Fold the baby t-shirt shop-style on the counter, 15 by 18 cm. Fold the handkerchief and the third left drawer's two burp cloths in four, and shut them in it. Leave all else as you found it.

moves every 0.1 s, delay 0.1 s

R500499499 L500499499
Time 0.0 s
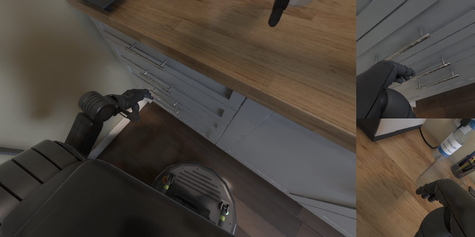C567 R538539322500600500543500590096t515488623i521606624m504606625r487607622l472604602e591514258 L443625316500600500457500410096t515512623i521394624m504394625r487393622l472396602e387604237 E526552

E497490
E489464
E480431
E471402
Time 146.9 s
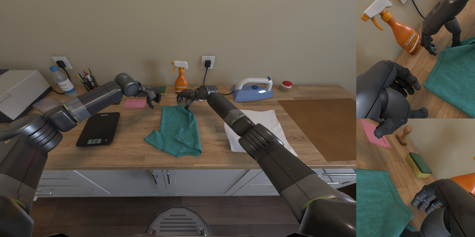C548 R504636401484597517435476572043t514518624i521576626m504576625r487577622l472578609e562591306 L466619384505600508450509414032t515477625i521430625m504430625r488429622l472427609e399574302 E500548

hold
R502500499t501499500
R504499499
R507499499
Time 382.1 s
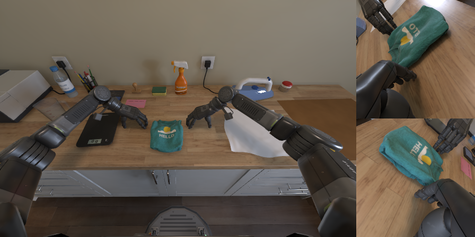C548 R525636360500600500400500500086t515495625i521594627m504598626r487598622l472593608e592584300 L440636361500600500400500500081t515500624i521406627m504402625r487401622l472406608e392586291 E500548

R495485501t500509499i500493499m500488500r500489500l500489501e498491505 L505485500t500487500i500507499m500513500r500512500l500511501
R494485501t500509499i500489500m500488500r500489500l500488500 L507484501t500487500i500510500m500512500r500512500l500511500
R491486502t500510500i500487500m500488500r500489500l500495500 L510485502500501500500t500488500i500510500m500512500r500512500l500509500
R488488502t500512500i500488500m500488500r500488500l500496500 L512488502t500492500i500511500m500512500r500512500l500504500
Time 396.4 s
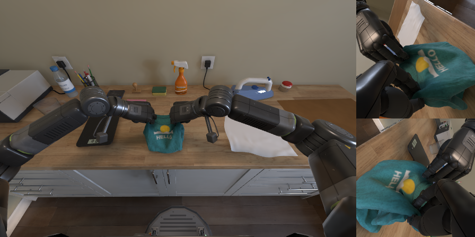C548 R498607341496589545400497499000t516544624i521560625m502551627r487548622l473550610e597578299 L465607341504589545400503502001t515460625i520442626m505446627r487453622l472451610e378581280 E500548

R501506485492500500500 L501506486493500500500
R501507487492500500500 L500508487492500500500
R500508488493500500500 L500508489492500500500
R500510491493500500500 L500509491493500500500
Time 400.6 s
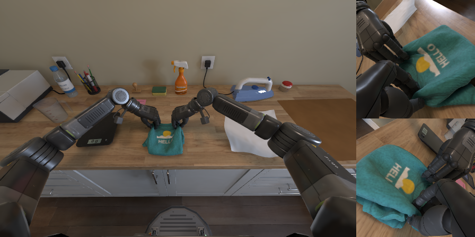C548 R499632355496600506400496500000t516544624i521560625m502551627r487548622l473550610e582586304 L465632355504600505400504500001t515460625i520442626m505446627r487453622l472451610e396589292 E500548

R500509498496500499500 L500509498496500501500
R501510497496500500500 L500508498496500501500
R501507498497500500500 L500506498
R501503499498500500500 L500503498499500500500
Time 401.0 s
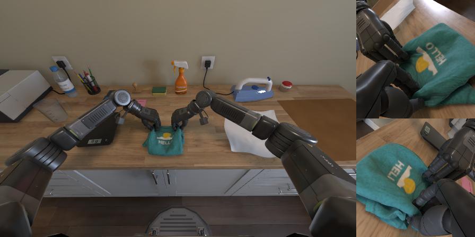C548 R499636354497600501400497500000t516544624i521560625m502551627r487548622l473550610e581587304 L465635354503600501400503500001t515460625i520442626m505446627r487453622l472451610e397590293 E500548

hold
hold
hold
Rt501517493i500490497m502493496r500502500l499501500 Lt502480492i500511496m500509496r500498500l500498500
Rt500502497i500498498m501503498r500509500l499506500 Lt501494497i500502499m499499498r500491500l499490501
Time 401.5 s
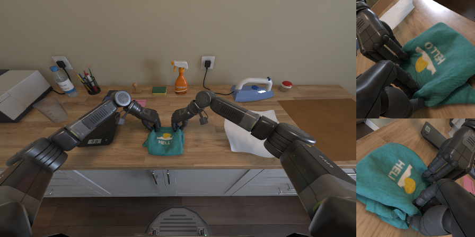C548 R499636354497600500400497500000t516544624i521560625m502551627r487548622l473551609e580587304 L465636354504600500400504500001t516460625i520442626m505446627r487453622l472451610e397590293 E500548

Rt499486500i500506500m501515500r500517500l499515501 Lt500510499i501492500m499488499r500481500l499483501
Rt498480501i500509500m501515500r500520501l500517500 Lt499516500i500489500m500486498r500480500l500482500
Rt498480501i500509500m501515499r500513500l500511500 Lt499518500i500488500m500486499r500487500l501490499
Rt499490500i500505500m501506499l501507499 Lt500509501i500494500m500494500r500494500l501493499
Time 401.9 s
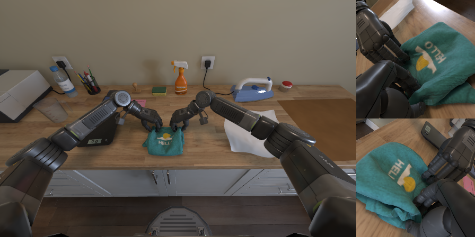C548 R499636354497600500400497500026t515527624i521568625m504567626r487568622l472567610e580587304 L465636354504600500400504500026t515473624i521432625m504432625r487432622l472433610e397590293 E500548

Rt500497500l501505499 Lt500502500m500498500l501496499
Li500501500
Rt500501500i500499500l500502500
Ll500499500
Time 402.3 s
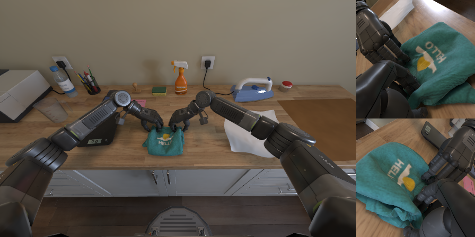C548 R499636354497600500400497500030t515524624i521569625m504569625r487569622l472572609e580587304 L465636354504600500400504500030t515476624i521431625m504430625r487430622l472428609e397590293 E500548

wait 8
R500498499
R501494498 L500495499
R502490498 L499491499
R502486499 L499485499
R502483499 L500483499
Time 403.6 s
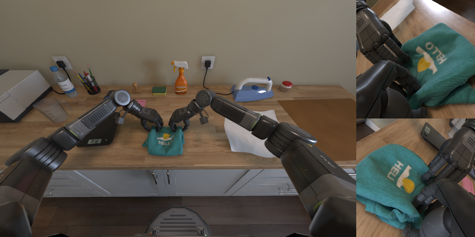C548 R499634354497600500400497500030t515524624i521569625m504569625r487569622l472572609e581586304 L465634354503600500400503500030t515476624i521431625m504430625r487430622l472428609e397589293 E500548

R501481498 L500481499500501500500
R501481497500501501500 L500481498
R501483498 L501484498
R501487498 L501488497e497493502
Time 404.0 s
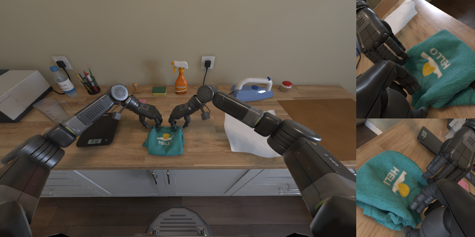C548 R499627353496600500400496501030t515524624i521569625m504569625r487569622l472572609e583583305 L465627354504600500400504501030t515476624i521431625m504430625r487430622l472428609e396587294 E500548

R500493498 L501492498
R500497498
L500499499
hold
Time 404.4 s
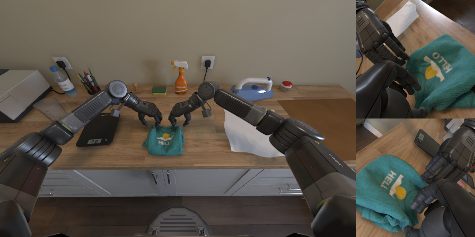C548 R499624353496600500400496501030t515524624i521569625m504569625r487569622l472572609e583582305 L465625354504600500400504501030t515476624i521431625m504430625r487430622l472428609e395585294 E500548

hold
R503497498t500494500i500506500m500506500r500507500l500506500 L497497497t500506500i500494500m500495500r500494500l500494500
R507496496500499499500t500488500i500512500m500512500r500512500l500511500 L493496495t500511500i500489500m500489500r500489500l500489500
R512495493t500484500i500516500m500516500r500514500l500516500 L489494493500500501500t500516500i500484500m500485500r501486500l500485500
R515494491500500499500t500482500i500518500m500517500r500517500l501513499 L486494492t500517500i500483500m500483500r501484500l500484498
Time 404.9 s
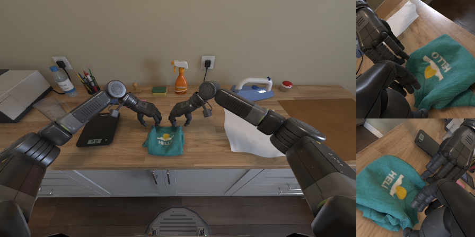C548 R501624352497600500400497500046t515516624i521577625m504578626r487578622l472581610e585582304 L463624353503600500400503501045t515483624i521423626m504423625r487422622l472420609e393585293 E500548

R518494489500500499500t500482500i500518500m500517500r500518500l501512497 L482494490500499501500t500518500i500483500m500483500r500482499l500485496
R519495488500500498500t500482500i500516500m500517500r500518499l500513494 L480495488500499501500t500518499i500486500m500482500r500484499l500487495
R520496487t500485499i500511500m500515500r500515499 L479496487500500502500t500516499i500486499m500484500r500487500l500489495
R521497487500500498500i500508499l499508496e519495490 L479496487m500490500r500492500
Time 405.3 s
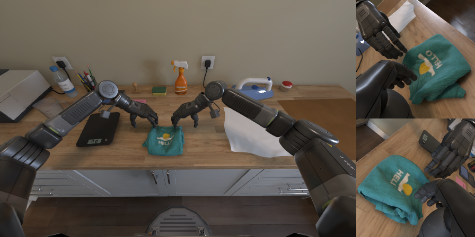C548 R508622348499600500400499500092t515493624i521601626m504600626r487601622l473597606e592581301 L455622349502600500400502500090t515506624i521402626m504400626r488401622l472400605e387583288 E500548

R521498486l499506497e520495489 L479498487i500495499r500494500
R520500486500499499500 L480499486500500501500
R520503485 L480502485
R519504485 L481502485
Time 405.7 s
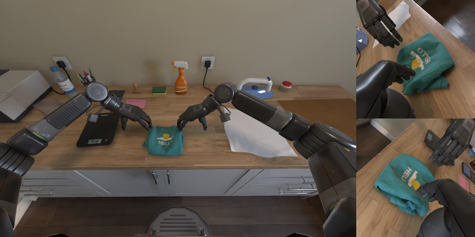C548 R516622343500600500400500500096t515488623i521606624m504606626r487607621l472604603e600580296 L447622344500600500400500500096t515512623i521394624m504394626r488393622l472396602e381582282 E500548

R518505486 L482505485
R517508486 L483507485
R516511487 L484511485
R514514487 L486514486
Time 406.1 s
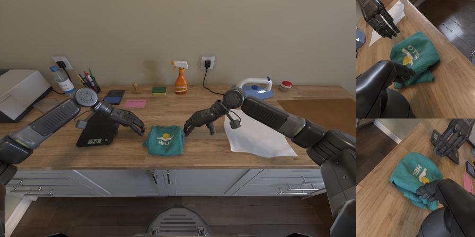C548 R523625338500600500400500499096t515488623i521606624m504607626r487607621l472604602e606581290 L439625338500600500400500500096t515513623i521394624m504394626r488393622l472396602e375581275 E500548

R510517490 L490517489
R507520492 L493520491
R504520496 L497521495
R502519498 L499519497
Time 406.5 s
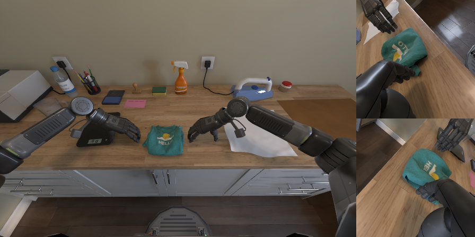C548 R527632335500600500400500499096t515488623i521606624m504607626r487607621l472604602e608584287 L435632335500600500400500500096t515513623i521394624m504394626r488393622l472396602e374583271 E500548

R499514499 L502515499
R499510498 L502510499
R499505499 L502505499
R500501499
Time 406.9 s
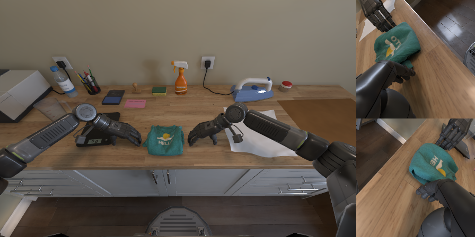C548 R526638334500600500400500500096t515488623i521606624m504607626r487607621l472604602e608586286 L436638334500600500400500500096t515513623i521394624m504394626r488393622l472396602e375585271 E500548

hold
L500499499
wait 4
R499499499 L502499499
R497499499 L505499499
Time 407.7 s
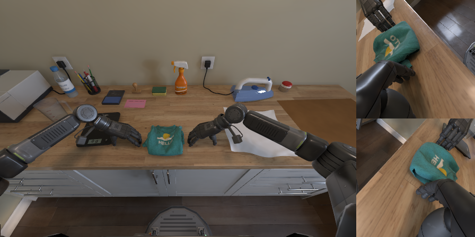C548 R526638334500600500400500500096t515488623i521606624m504607626r487607621l472604602e607586286 L436638334500600500400500500096t515513623i521394624m504394626r488393622l472396602e375585271 E500548

R494499499 L507498499
R493499499 L509498499
R492499499 L510499499
R491499500 L512499499
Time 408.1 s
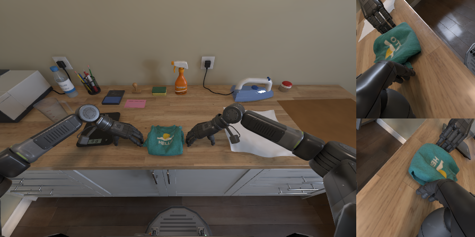C548 R523638334501600500400501499096t515488623i521606624m504607626r487607621l472604602e606587287 L439638334500600500400500500096t515513623i521394624m504394626r488393622l472396602e376586272 E500548

R490499500 L512499500e503500506
R489499499 L512499500
R490499499500501501500e495499505 L512499499
R490498499 L512498499
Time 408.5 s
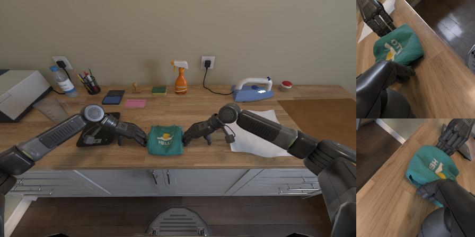C548 R519638335500600500400500500096t515488623i521606624m504606626r487607621l472604602e603587289 L444638334500600500400500500096t515513623i521394624m504394626r488393622l472396602e377586274 E500548

R490498499 L512499499
R490499499 L512499500
R491499499 L511499500
R492499499 L510499500
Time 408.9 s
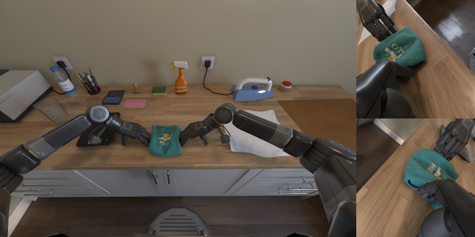C548 R515638335500600500400500500096t515488623i521606624m504606626r487607621l472604602e601587291 L448638335500600500400500500096t515513623i521394624m504394626r488393622l472396602e379587276 E500548

R494499499 L508499499
R496499500 L506499499
R498499499
R499499499
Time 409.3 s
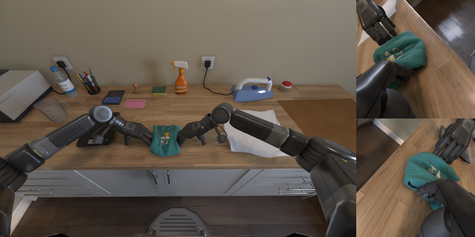C548 R513638335500600500400500500096t515488623i521606624m504606626r487607621l472604602e600588292 L450638335500600500400500500096t515513623i521394624m504394626r488393622l472396602e380588277 E500548

hold
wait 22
R502499499 L499499499
R504499499 L497498499
R507499499 L494498499
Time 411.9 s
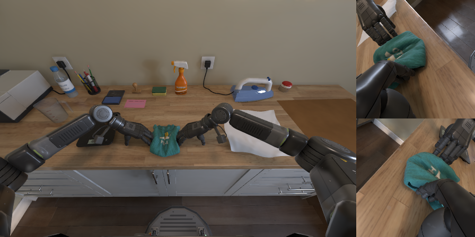C548 R513638335500600500400500500096t515488623i521606624m504606626r487607621l472604602e600588292 L450638335500600500400500500096t515513623i521394624m504394626r488393622l472396602e380588276 E500548

R508499499 L493499499
R510499499 L491499499
R511499499 L491499499
R511499499 L490499499
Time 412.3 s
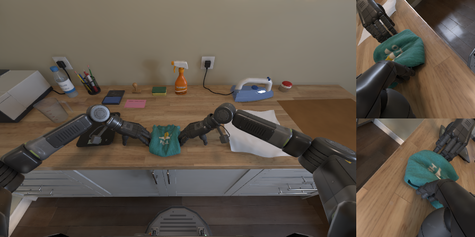C548 R516638335500600500400500500096t515488623i521606624m504607626r487607621l472604602e602587290 L447638335500600500400500500096t515513623i521394624m504394626r488393622l472396602e378587275 E500548

R511499499 L490499499
R511499499 L490498499
R511499499 L490498499
R510499499 L491498499
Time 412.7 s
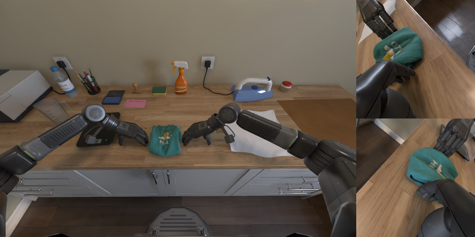C548 R521638335500600500400500500096t515488623i521606624m504607626r487607621l472604602e605587288 L443638335500600500400500500096t515513623i521394624m504394626r488393622l472396602e377586273 E500548

R509499499 L492499499
R507499499501500500500 L493499499
R505499499 L495499499
R503499499
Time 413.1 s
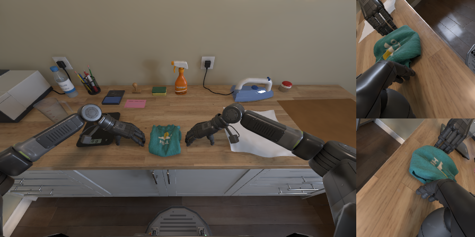C548 R524638335500600500400500500096t515488623i521606624m504607626r487607621l472604602e607586287 L439638335500600500400500500096t515513623i521394624m504394626r488393622l472396602e376585272 E500548

R502499499
hold
hold
hold
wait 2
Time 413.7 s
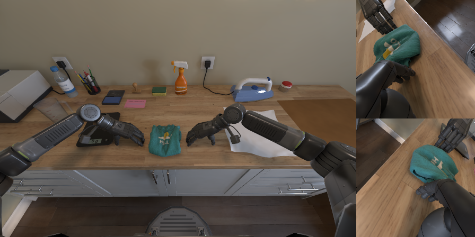C548 R524638335500600501400500500096t515488623i521606624m504607626r487607621l472604602e607586287 L439638335500600500400500500096t515513623i521394624m504394626r488393622l472396602e376585272 E500548

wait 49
R500496500t500509502i500492502m500497500r500496500l500498501 L500496500t500497501i500503501m500503500r500503500l500502501
R500492501t500515502i500486502m500491500r500490500l501494503 L500492501t500491501i500509501m500509499r500509500l500506503
R499487503t500517502i500485501m500488500r500487500l501492504 L501487503t500489501i500511501m500511500r500512500l500508504
R499484504t500512500i500489500m500489500r500487500l500494503 L502484503t500489501i500512500m500512500r500511500
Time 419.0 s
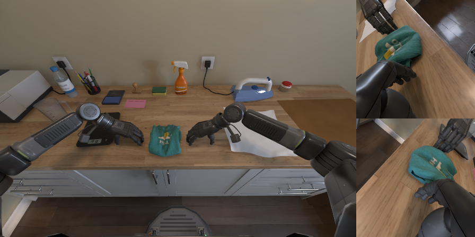C548 R524636335500600501400500500079t515501625i521592626m504598626r487597621l472599605e607585287 L439636336500600500400500500087t515504624i521403626m504402625r488402622l472402605e376584273 E500548

R498482504t500510500i500491500m500489500r500487500l500494503 L504482504499501500500t500488500i500511500m500512500r500512500l500505502
R497481505499500499500t500510500i500490500m500489500r500487500l500493503 L505480506t500488500i500511500m500512500r500512500l500507503
R495480507t500513500i500490500m500488500r500488500l500491502 L506480508500500500500t500489500i500511500m500512500r500512500l500512502
R493482509i500489500m500488500r500488500l500489501 L507482509t500489500i500511500m500512500r500512500l500516502
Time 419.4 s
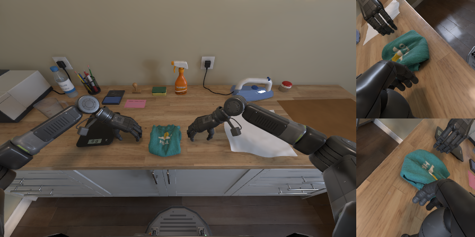C548 R523628338501600500400501501053t515514625i521580626m504584626r487581621l472589609e605583291 L441628338500600499400500501058t515490625i521417626m504417625r488417622l472411609e377583276 E500548

R490485511t500503500i500495500m500488500r500495500l500488500 L509486510t500490500i500510500m500511500r500510500l500512500
R489488512500500501500t500502500i500495500m500494500r500496500l500490500 L512488512500500499500t500491500i500505500m500505500r500505500l500504500
R487491513t500500499i500497499m500500499 L514491513t500498500i500503500m500503500r500503500l500504500
R486493513500500501500t501508498i500494499m500499499l500497500 L515493513500500499500t500498500
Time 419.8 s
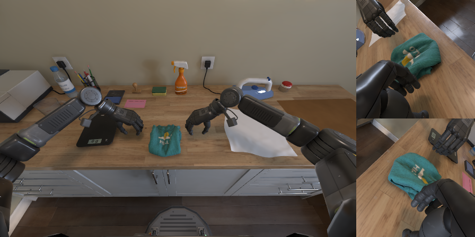C548 R519624343500600499400500501039t515519625i521573626m504574626r487574621l472576609e600581295 L445624343501600499400501501039t515480625i521426626m504426625r488426622l472423609e381583282 E500548

R485494512t500501500i500499500e485496513 L515494513500500499500t501496499i500504499m500503499
R484495512501500501500t500507499i500496499m500496499r500499500e485496512 L516494513t500498500i500501500m500501500
R484496511t500498500i500502500m500499500 L516495512501500499500
R484496512500500502500t500498500 L517496512
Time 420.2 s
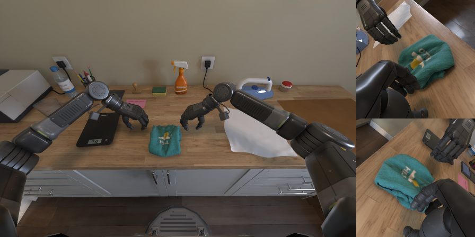C548 R512622348499600500400499500031t515525623i521569625m504572624r487573621l472575609e594580300 L451622349502600499400502501035t515478624i521428625m504428625r488427622l472425609e386584287 E500548

R484497511 L517497511500500499500
R483497511 L517498511500500499500
R483498510501500501500 L517499511
R483500510501500502500 L517500511501500498500
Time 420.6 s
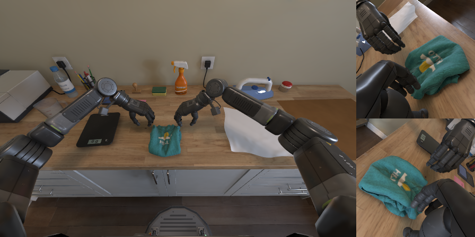C548 R505622353497600499400497500036t515521624i521572625m504572625r487573621l472575609e587581304 L458622353504600499400504501036t515479625i521428626m504428625r488427622l472425609e392584292 E500548

R483503509 L517502511500500498500
R483505508500500502500 L516504510500500498500e513500511
R487508506500500502500 L513508507
R491510505 L509510505501500499500
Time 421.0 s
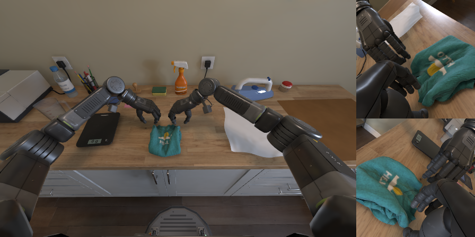C548 R498624357495600499400495500036t515521624i521572625m504572625r487573621l472575609e580582306 L464623358506600499400506501036t515479625i521428626m504428625r488427622l472425609e397584296 E500548

R496509502501500501500 L505510502
R499508500 L502508500500500499500
L501504499
hold
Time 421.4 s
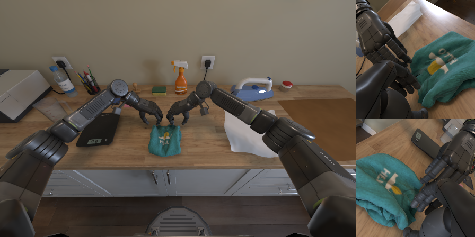C548 R497627358494600500400494500036t515521624i521572625m504572625r487573621l472575609e579584306 L465627359507600499400507501036t515479625i521428626m504428625r488427622l472425609e399586297 E500548

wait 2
R500503498 L501502499
R500506498 L501506498
R501510498 L501510498501500500500
R501512498500500501500 L500512498
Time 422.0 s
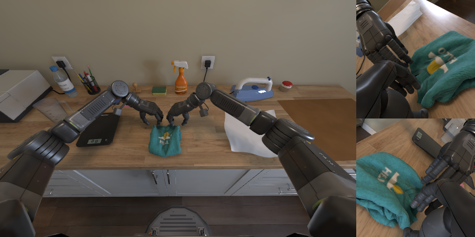C548 R497629357494600500400494500036t515521624i521572625m504572625r487573621l472575609e578585306 L465629358507600499400507501036t515479625i521428626m504428625r488427622l472425609e399587296 E500548

R500514497 L500514497
R500514497e500504497 L501513497
R501511497 L501512498500499500500
R501508498 L501509498
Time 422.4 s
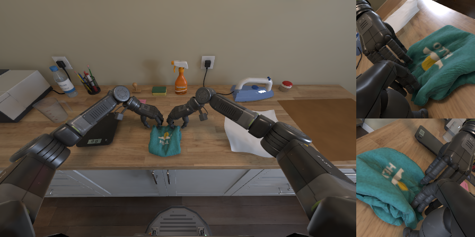C548 R497635357493600500400493500036t515521624i521572625m504572625r487573621l472575609e578587305 L465635358507600500400507501036t515479625i521428626m504428625r488427622l472425609e399590295 E500548

R501505498
hold
R500499499 L500499499
hold
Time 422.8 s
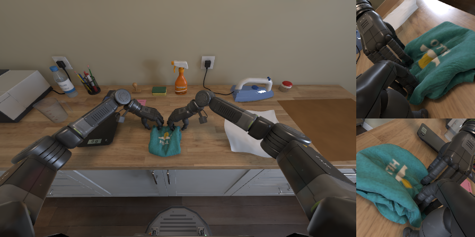C548 R497637357493600500400493500036t515521624i521572625m504572625r487573621l472575609e578588304 L465637358507600500400507500036t515479625i521428626m504428625r488427622l472425609e400590295 E500548

hold
Rt500504500i500496500m500496500r500495500l500495500 Lt500495500i500506500m500505500r500505500l501505500
hold
Ri500496500m500496500r500495500l500495500 Lt500495500i500506500m500505500r500505500l500505500
Rt500503500i500496500m500496500r500495500l500495500 Lt500495500i500506500m500505500r500505500l500505500
Ri500496500m500496500r500495500l500495500 Lt500495500i500506500m500505500r500505500l500505500
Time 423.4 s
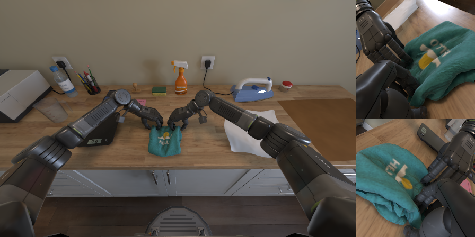C548 R497637357493600500400493500029t515525624i521568625m504569625r487568621l472570609e578588304 L465637358507600500400507500026t515474625i521434626m504433625r488432622l473430609e399590294 E500548

Rt500503500i500496500m500496500r500495500l500495500 Lt500495500i500506500m500505500r500505500l500506500
Rt500503500i500496500m500496500r500495500l500495500 Lt500495500i500507500m500505500r500506500l500506500
Rt500503500i500496500m500496500r500495500l500495500 Lt500495500i500507500m500505500r500506500l500506500
Rt500503500i500496500m500496500r500495500l500495500 Lt500495500i500507500m500505500r500506500l500506500
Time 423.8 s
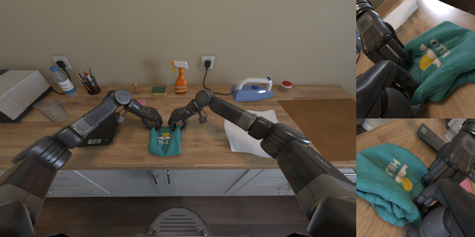C548 R497637357493600500400493500020t515528624i521563625m504563625r487561622l472563609e578588304 L465637358507600500400507500012t515467625i521442626m504440625r488439622l472438610e399590294 E500548

Rt500504500i500495500m500496500r500495500l501495500 Lt500495500i500507499m500505500r500506500l500506500
Ri500495500m500496500r500495500l501495500 Lt500494500i500508499m500505500r500506500l500506500
R501499499t500504500i500495500m500496500r500495500l500495500 Lt500494500i500507498m500505500r500506500l500506500
Rt500504500i500494499m500496500r500495500l500495500 Lt500492499m500506499r500506500l500506500
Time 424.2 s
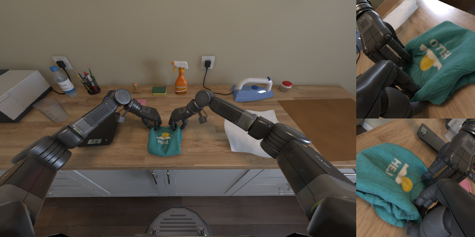C548 R497637357493600500400493500011t515532624i521558626m504558625r487555622l473557609e578588304 L465637358507600500400507500003t515464625i521447626m504445626r488447622l472446610e399590294 E500548

Rt500504500i500494499m500496500r500495500l500495500 Lt500494499i500503499m500506499r500505499
Rt500504500i500494499m500496500r500495500l500495500 Lt500494498m500507499
Rt499504500i500495500m500495500 Lt501485495i499507497m500503498
Rt499505500i500495499m500495500 Lt502477492i498512496m501504497r500501500
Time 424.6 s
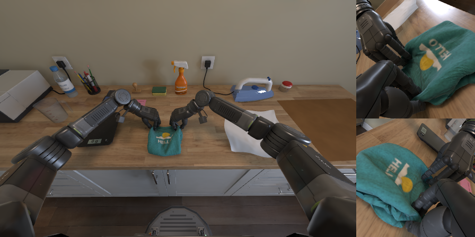C548 R497637357493600500400493500004t516535624i521554626m504554625r487548622l472550609e578588304 L465637358507600500400507500001t515465626i522449626m504450627r488453621l472451610e400590295 E500548

Rt500506500i500493499m500495500 Lt503470489i498515494m501506496
Rt500505499i500495498
Rt501512496i499492498m500496498
Rt501521492i498488495m500494496
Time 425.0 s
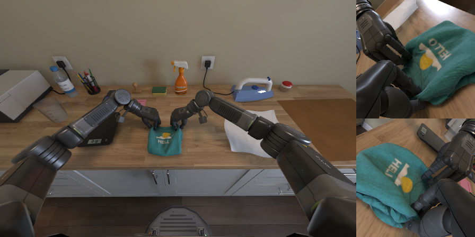C548 R497637357493600500400493500001t516536625i522552626m504551626r487547622l472549609e578588304 L465637358507600500400507500000t515463626i523448626m504448626r488453621l472451610e400590294 E500548

Rt502526490i498484494m500492496
hold
hold
Rt501526490
hold
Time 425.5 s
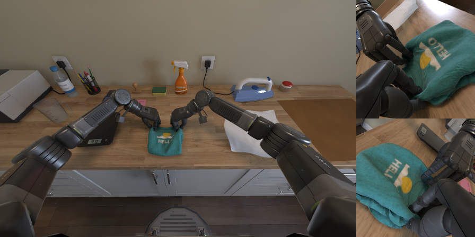C548 R497637357493600500400493500000t517537625i526550626m503550626r487547622l472549609e578588304 L466637358507600500400507500000t515463626i523448626m504448626r488453621l472451610e400590294 E500548

hold
hold
Rm502492496
hold
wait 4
